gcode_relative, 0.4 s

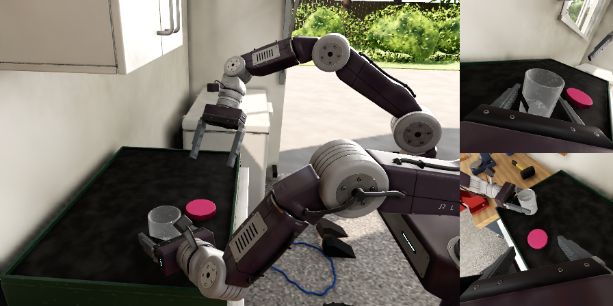R 580 -169 136, 22 54 -81, 92 -39 0, 103. L 670 35 38, 61 -75 -26, -78 -63 0, 79. Camera 485 642 515, 5 -91 -41, -100 -7 2

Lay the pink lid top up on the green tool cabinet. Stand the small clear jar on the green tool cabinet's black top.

T1 G91 G1 X-1.3 Y-2.7 Z5.4
T2 G91 G1 X-0.2 Y-0.2 Z-0.4 A0.0 B0.0 C0.0 S69.4
